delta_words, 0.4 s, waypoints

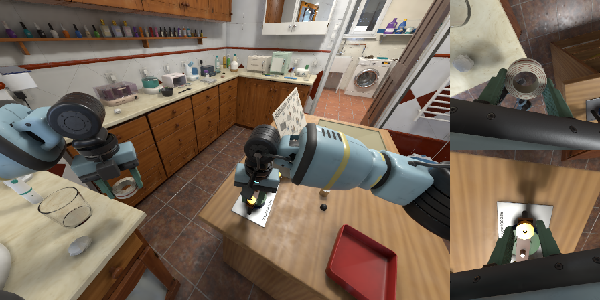R 83 402 278, -1 100 0, -98 -1 21, 36. L -268 326 260, 1 100 -1, 86 0 51, 56. Base. Head 9 37. Camera 487, 0 60 80, 100 0 0

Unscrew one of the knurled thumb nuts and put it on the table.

R right 0 cw 51 L right 0 tipaway 0 close 8 B500500500
